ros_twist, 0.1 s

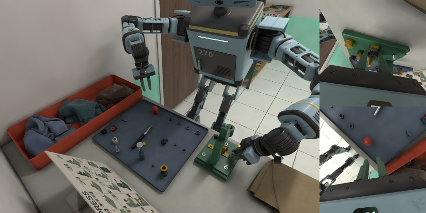R 500 -196 160, 0 12 -99, 84 -53 -6, 23. L 556 330 51, 1 -57 -82, 100 1 1, 29. Base. Camera 1079 383 701, -58 -50 -64, -62 78 -5

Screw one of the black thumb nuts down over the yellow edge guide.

right_twist: {linear: {x: 0.000, y: 0.000, z: 0.000}, angular: {x: 0.00, y: 0.00, z: 0.00}}
right_gripper: {position: 0.023}
left_twist: {linear: {x: -0.010, y: -0.058, z: 0.007}, angular: {x: 0.00, y: 0.00, z: 0.00}}
left_gripper: {position: 0.029}
cmd_vel: {linear: {x: 0.000, y: 0.000}, angular: {z: 0.00}}
